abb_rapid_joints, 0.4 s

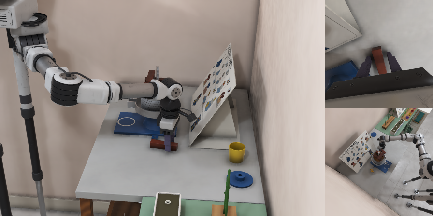R joints 57 87 -100 95 -94 80 44, 767 -92 21, 1 0 -100, -11 -99 0, 46. Torso joints 649. Base. Camera 945 -1577 961, -12 88 -47, 99 15 2
MoveAbsJ [57.1,87.5,-100.1,94.7,-93.7,79.9,44.3], vmax, fine, tool0;
g_MoveTo 45.6;
Set_torso [649.0];
Set_base [0.0,0.0,0.0];

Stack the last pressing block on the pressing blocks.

MoveAbsJ [57.1,87.5,-100.0,94.7,-93.6,79.9,44.3], vmax, fine, tool0;
g_MoveTo 5.6;
Set_base [0.1,0.0,0.0];
